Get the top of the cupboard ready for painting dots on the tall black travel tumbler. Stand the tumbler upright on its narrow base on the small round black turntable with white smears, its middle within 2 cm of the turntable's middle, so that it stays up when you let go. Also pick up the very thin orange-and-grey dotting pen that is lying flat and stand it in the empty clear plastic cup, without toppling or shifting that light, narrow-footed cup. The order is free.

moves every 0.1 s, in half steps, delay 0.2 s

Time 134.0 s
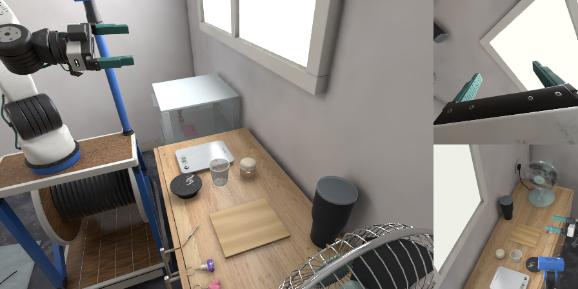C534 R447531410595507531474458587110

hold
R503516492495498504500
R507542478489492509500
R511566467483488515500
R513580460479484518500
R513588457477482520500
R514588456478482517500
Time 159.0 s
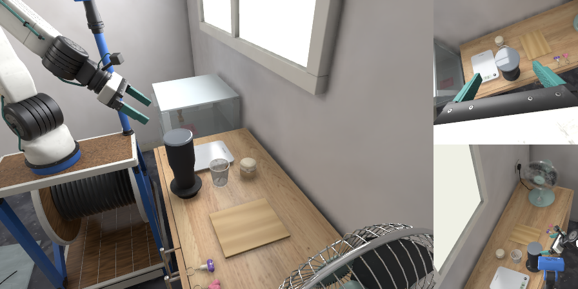C534 R446579414569572511517499401110

done
